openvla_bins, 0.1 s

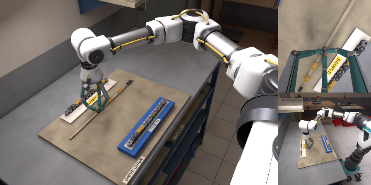R -164 58 953, 3 76 65, -84 -34 43, 17, tips 0 -15 200, 13 8 200, -13 8 200. Base. Camera 694, -3 -76 -65

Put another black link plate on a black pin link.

128 128 128 128 128 128 12 128 129 128 127 127 128 129 127 128 128 128 128
